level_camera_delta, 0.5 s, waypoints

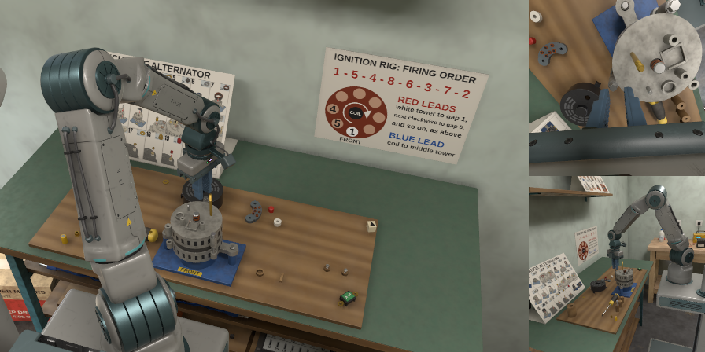R -106 908 953, 0 100 0, -61 0 -79, 19. Base. Camera 1087, 3 67 74, 100 -4 0

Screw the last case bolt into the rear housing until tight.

R402506490500417500509 B500500500
